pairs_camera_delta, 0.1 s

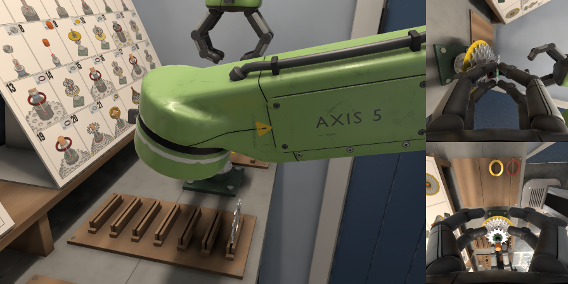R 34 -142 623, -2 91 41, 97 12 -22, 36, tips 18 -26 131, 18 26 131, -18 26 131, -18 -26 130. L 1 -38 522, 8 -8 99, 5 -100 -9, 1, tips 19 9 146, 18 -8 146, -18 -8 146, -18 9 146. Base. Camera 300, 2 -91 -41

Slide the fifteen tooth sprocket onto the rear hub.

R: position x=+0 y=+0 z=+0 grip=-1 thumb thumb_x=+0 thumb_y=+0 thumb_z=+0 index index_x=+0 index_y=+0 index_z=+0 middle middle_x=+0 middle_y=+0 middle_z=+0 ring ring_x=+0 ring_y=+0 ring_z=+0 | L: position x=+0 y=+3 z=-4 grip=+3 thumb thumb_x=+0 thumb_y=+1 thumb_z=-1 index index_x=+0 index_y=-1 index_z=-1 middle middle_x=+0 middle_y=-2 middle_z=-1 ring ring_x=+0 ring_y=+1 ring_z=-1 | base forward=+0 left=+0 turn_left=+0.0
